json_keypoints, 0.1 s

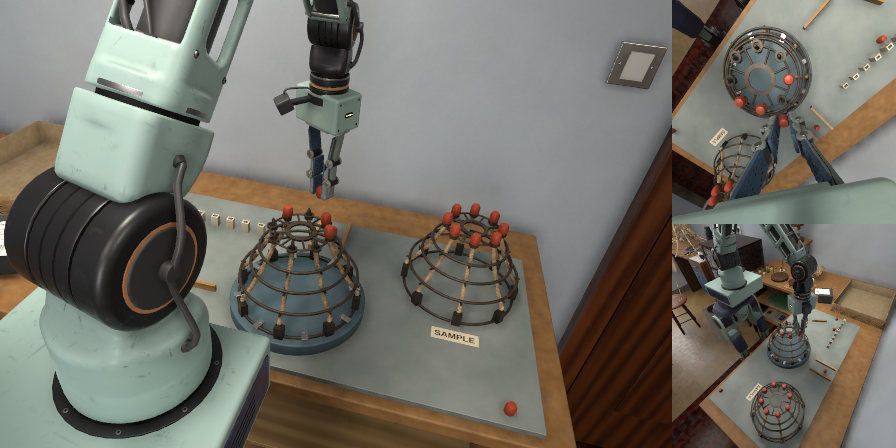R 514 -52 245, 1 0 -100, 51 86 0, 17. Base. Camera -218 -219 686, 81 15 -57, 23 -97 8
{"arm": {"points": [513.5, -52.4, 364.5, 504.8, -68.3, 244.4, 523.7, -36.2, 244.6]}, "base": [0.0, 0.0, 0.000]}

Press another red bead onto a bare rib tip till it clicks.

{"arm": {"points": [495.1, -40.0, 375.2, 489.3, -47.9, 255.2, 499.4, -30.6, 255.3]}, "base": [0.0, 0.1, 0.000]}
